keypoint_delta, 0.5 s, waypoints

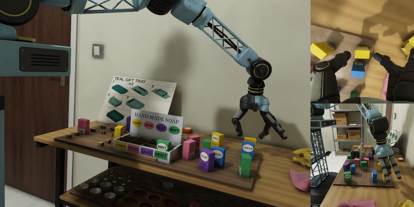R 427 268 1116, 9 98 19, 96 -4 -26, 63, tips 0 -44 176, 30 124 157, 0 42 179, -30 124 157. Base. Camera 1155, 1 15 99, 100 -8 0

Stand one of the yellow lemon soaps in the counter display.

R502526498505500499495500501t500503500i500501500m500498500r500501499 B500500500
